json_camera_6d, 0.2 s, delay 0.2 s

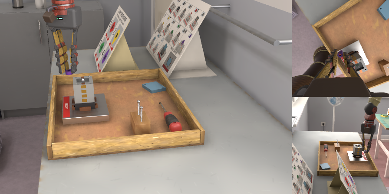R -236 -95 1154, 0 92 40, 96 11 -25, 20. Base. Camera 494, 0 -92 -40
{"arm": {"position": [-0.236, -0.095, 1.154], "rotation": [0.272, -0.388, 0.881, 0.962, 0.110, -0.248], "gripper": 0.020}, "base": [0.000, 0.000, 0.000]}

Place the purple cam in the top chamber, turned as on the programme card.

{"arm": {"position": [-0.195, -0.092, 1.096], "rotation": [0.826, -0.217, 0.520, 0.564, 0.332, -0.756], "gripper": 0.010}, "base": [0.000, 0.000, 0.000]}
